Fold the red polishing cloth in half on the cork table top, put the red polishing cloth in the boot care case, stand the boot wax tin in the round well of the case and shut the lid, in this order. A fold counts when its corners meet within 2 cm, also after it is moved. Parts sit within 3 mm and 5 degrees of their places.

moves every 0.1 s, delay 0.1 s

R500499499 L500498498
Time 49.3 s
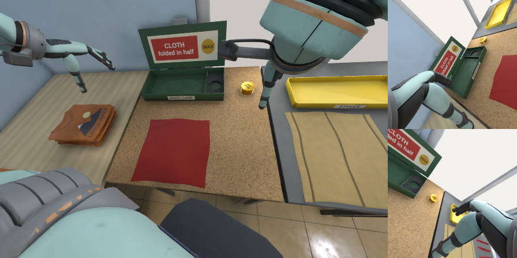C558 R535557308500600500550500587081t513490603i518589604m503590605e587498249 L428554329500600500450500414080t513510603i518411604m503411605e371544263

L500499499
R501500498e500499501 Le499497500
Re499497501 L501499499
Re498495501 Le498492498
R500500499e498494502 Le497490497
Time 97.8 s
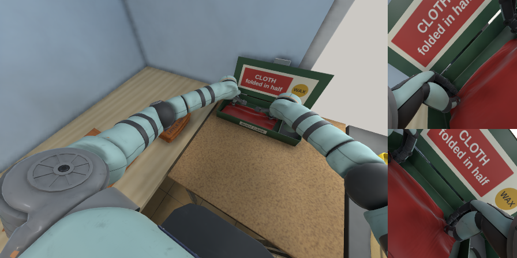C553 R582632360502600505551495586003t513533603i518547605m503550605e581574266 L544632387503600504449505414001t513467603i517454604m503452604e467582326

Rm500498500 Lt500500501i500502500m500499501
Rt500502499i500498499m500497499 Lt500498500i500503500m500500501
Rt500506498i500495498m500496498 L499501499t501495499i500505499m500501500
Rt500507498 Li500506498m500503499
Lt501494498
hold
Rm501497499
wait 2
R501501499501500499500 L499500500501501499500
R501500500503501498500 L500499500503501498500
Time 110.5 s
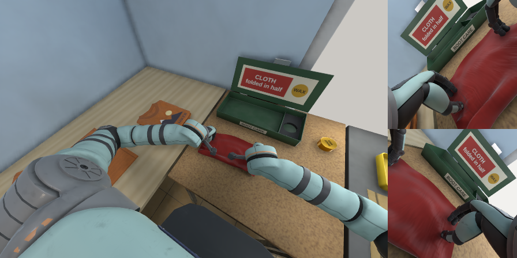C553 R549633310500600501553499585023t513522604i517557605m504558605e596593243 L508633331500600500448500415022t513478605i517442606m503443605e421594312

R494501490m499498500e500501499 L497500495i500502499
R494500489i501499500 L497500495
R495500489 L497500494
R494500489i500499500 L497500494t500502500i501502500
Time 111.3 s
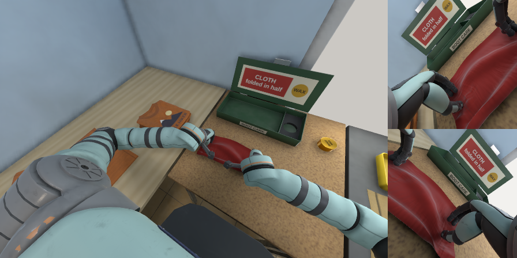C553 R544633303500600501552499585021t513523604i518556605m503557605e595596241 L506633328500600501448501415021t513477604i518444605m504443605e419594311

R498496495t500497500 L499495497t500503501
R500491498 L500490499m500501500
R503483503 L503483503t500499500m499500500
R506478509t501500500i500501500m500501499 L505478508
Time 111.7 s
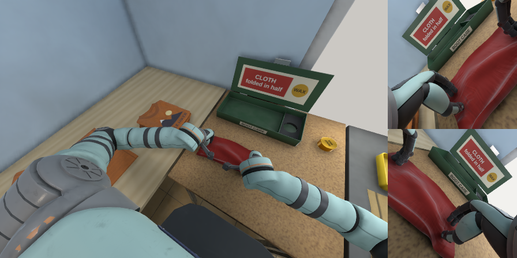C553 R544631302500600500552500585021t512521605i518556605m504555606e595596242 L506631327500600500448500415024t513480605i518444606m504444605e420593312

R511478516501500499500e506485511 L509478513501500499500
R514480520t500501500e507482512 L512479517
R512484517 L511483515
R509488513501500500500 L508488511501500500500
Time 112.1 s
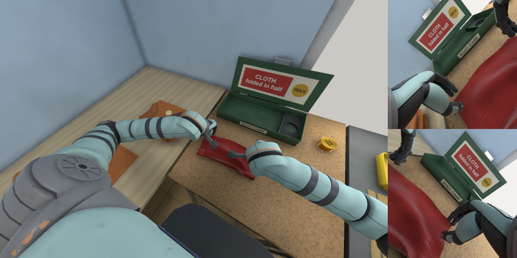C553 R549622309500600501552499585022t513522605i518557605m504556605e597590246 L510622334501600501448501415022t513478604i518444606m503443605e424589317

R504493506 L503493505
R501496500
hold
hold
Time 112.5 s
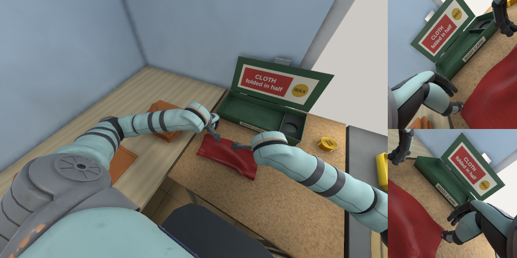C553 R550620312500600502552498585022t513522605i518557605m504556605e597588247 L511620336501600502448502415022t513478604i518444606m503443605e425589318

hold
R497501493499499500500 L497501493
R493503485498498501500 L493503485501498499500
R489505477497497501500 L488505477501497499500
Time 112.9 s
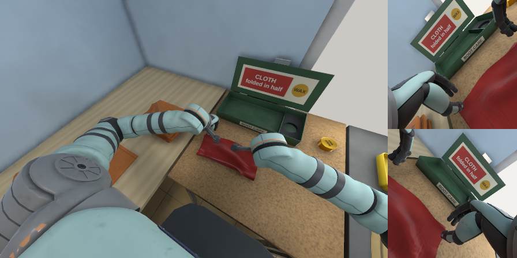C553 R549621309500600500551500586022t513522605i518557605m504556605e597590245 L510621333502600502449503414022t513478604i518444606m503443605e423590316

R486507472496497502500 L485506471501497500500e489507489
R484508470496496502500 L483507469501496500500e489508487
R485509470496496502500 L484509470501496500500e489511485
R487511474496497502500 L486511474501497499500
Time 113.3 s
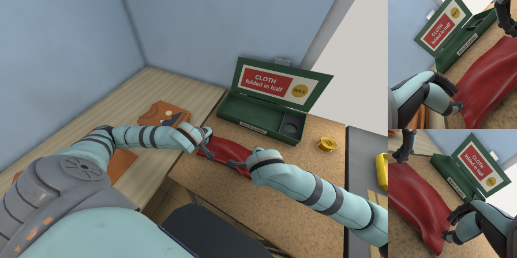C553 R543625297497600495546506589022t513522605i518557605m504556605e597594242 L503625321502600504454505412022t513478604i518444606m503443605e418594310

R490512479496497502500 L489512478501497499500
R494513487496498502500 L493514486501498500500
R498514495 L498514494501500500500
R500510499 L500511499
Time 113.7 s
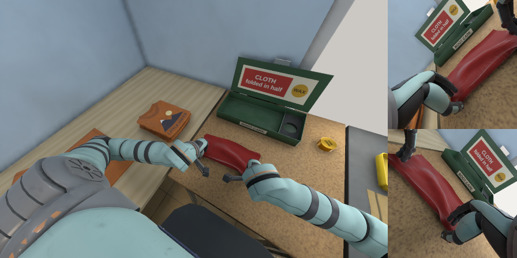C553 R540632291495599490543511589022t513522605i518557605m504556605e596598239 L500631315503600506456507410022t513478604i518444606m503443605e415598305

R500505500 L500507500
R501502501 L500502499
R502501503
R503501505m499502501
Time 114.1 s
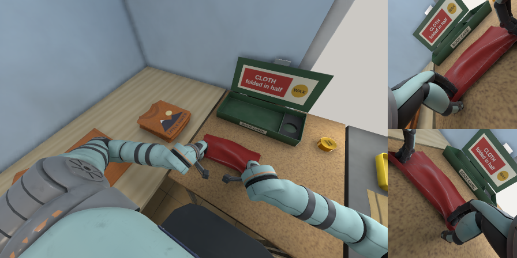C553 R540633292495599490543511589020t513522605i518554605m504555604e596598239 L500634315503600506456507411021t513477604i518444606m503443605e414598304

R504500507i500503501
R504500506503500499500i500505501 L501500500t500501501
R503501503506500497500m500504502
R501502500508500496500i500505501 L500501499
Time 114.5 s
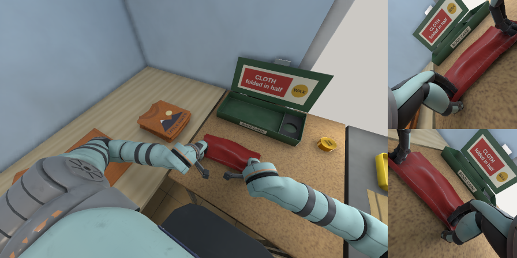C553 R541633295497600494543507590020t513522605i518554605m503555604e597598239 L500634315503600506456506411021t512478604i518444606m503443605e415598305

R500502499509500495500i500506502
R500502499508500496500m500505502 L500502500t500502500
R501502499506500498500m500505502
R501503499i500503500m500504501
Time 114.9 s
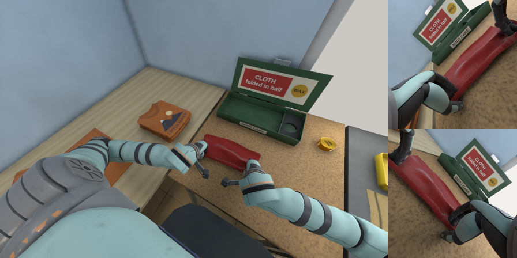C553 R541633295502600506543494590024t512522604i518559606m503557606e597599237 L500634315503600506456506411021t513477604i518444606m503443605e415598305

Re501499502
R501503500500501499500i500498499 Lt500503501
hold
Rt501500500m500501500
